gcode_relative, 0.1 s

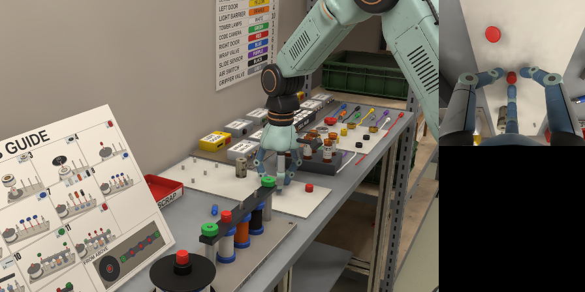R 421 -183 23, 0 1 -100, 48 88 1, 33, tips 0 -25 146, 21 12 147, -21 12 146. Base. Camera -57 858 543, 49 -80 -35, -85 -52 0

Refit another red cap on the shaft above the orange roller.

G91 G1 X0.0 Y0.0 Z0.0 A0.0 B0.0 C0.0 S24.8
